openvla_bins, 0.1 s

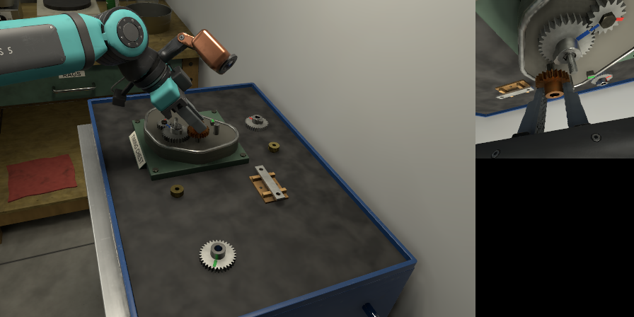R -80 -73 781, 54 57 62, -25 -60 76, 23. Camera 1467, 8 -80 -60

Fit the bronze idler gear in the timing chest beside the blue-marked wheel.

128 130 129 128 128 128 0
